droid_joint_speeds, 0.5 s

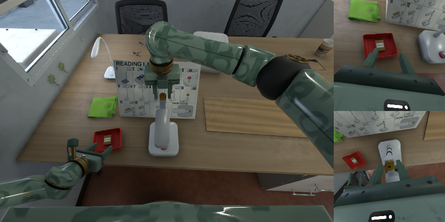R joints 82 6 -82 76 115 -115 -76, 485 14 281, 0 0 -100, 6 -100 0, 38. L joints 19 67 -76 122 -14 -55 -71, 354 270 101, 75 -15 -64, -19 -98 1, 58. Torso joints 406. Base. Head 0 54. Camera 118 0 683, 59 0 -81, 0 -100 0

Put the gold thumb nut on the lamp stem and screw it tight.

[0.00, 0.00, 0.00, 0.00, 0.00, 0.00, -0.01, 1.00, 0.00, 0.00, 0.00, 0.00, 0.00, 0.00, 0.00, 0.47, 0.000, 0.000, 0.000, 0.000, 0.00, 0.00]
